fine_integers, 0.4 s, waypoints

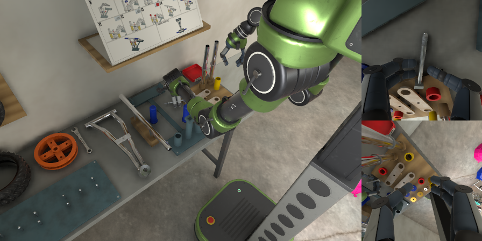R 462 -222 210, -3 -3 -100, -68 -73 4, 36, tips 0 -27 145, 12 26 146, -12 26 146. L 595 5 -4, -7 -12 -99, 84 -54 0, 19, tips 0 19 129, 12 -17 130, -12 -17 130. Base. Camera -62 656 960, 44 -46 -77, -69 -72 4
46199,-22217,20959,28948,-11307,-236,3568,0,-2681,14526,1151,2576,14644,-1151,2618,14627,59472,504,-399,26951,14652,-1799,1899,0,1875,12928,1152,-1745,13027,-1151,-1723,13026,0,0,0

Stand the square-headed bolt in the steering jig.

46195,-22221,20960,28945,-11305,-232,3556,0,-2666,14508,1151,2522,14626,-1151,2619,14604,59270,563,-478,27066,14405,-1807,1145,0,1425,12928,1152,-1295,13027,-1152,-1323,13026,12,-25,-2
